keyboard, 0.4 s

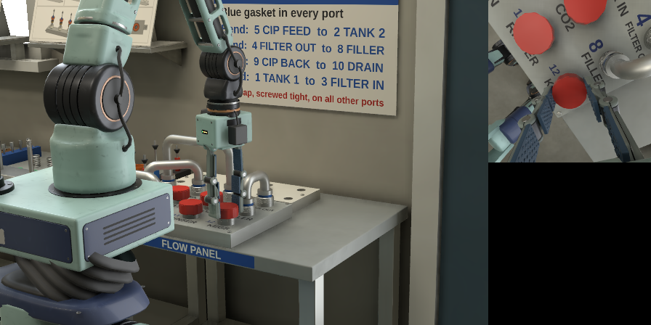R -47 458 1541, -1 100 0, 75 1 66, 45. Base. Camera 527, -1 24 97, 100 2 0

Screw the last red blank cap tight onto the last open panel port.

> f1 e46 x9
